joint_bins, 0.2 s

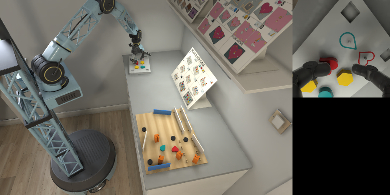R joints -10 53 10 88 -15 34 17, 802 215 38, 10 2 -99, 98 17 10, 42, tips 0 -33 154, 30 125 157, 0 32 160, -30 125 157. Torso joints 599. Camera 50 -967 966, 41 57 -71, 82 -57 1

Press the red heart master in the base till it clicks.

129 122 129 131 129 132 127 74 128 128 129 128 128 128 128 128 128 128 128 128 128
